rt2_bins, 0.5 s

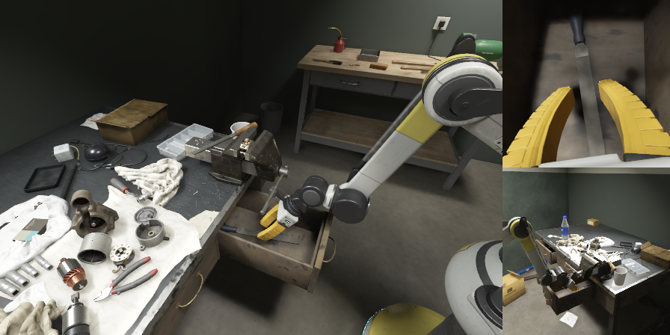R 377 579 681, 18 52 -83, 95 -32 0, 36. Camera -146 696 1390, 77 -11 -62, -15 -99 0

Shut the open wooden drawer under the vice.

0 90 68 192 104 140 115 254
